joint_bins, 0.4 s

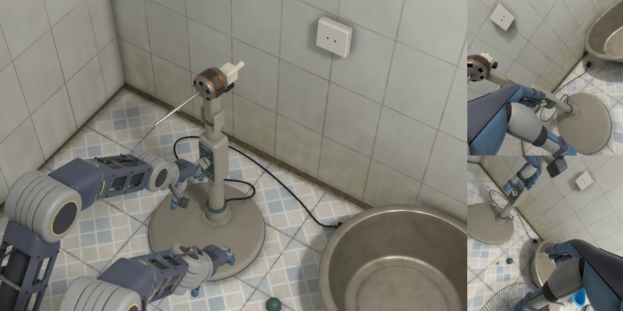R joints -24 13 -11 130 -70 6 82, 637 -43 512, 0 0 -100, 100 0 0, 81, tips 13 -10 103, 18 89 104, 3 90 105, -11 90 102. L joints 3 35 2 98 0 10 -1, 802 135 482, 0 0 -100, -100 0 0, 81, tips 13 10 103, 18 -89 104, 3 -89 105, -11 -90 102. Torso joints 45. Camera -4 -548 1950, 51 35 -79, 55 -83 -1

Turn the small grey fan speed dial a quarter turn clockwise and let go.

128 128 128 128 128 128 128 255 128 128 128 128 128 128 128 128 128 128 128 128 114 128 112 141 139 99 146 191 128 118 129 128 138 129 128 137 128 128 138 128 128
